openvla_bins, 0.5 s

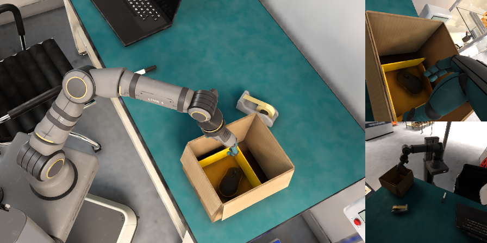R 108 63 1136, -20 30 93, 84 54 1, 67, tips 13 0 104, 18 79 105, 3 79 105. Camera 1238, 7 -47 -88

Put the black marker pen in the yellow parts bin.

67 60 156 118 148 149 213 128 128 128 128 128 128 128 128 128
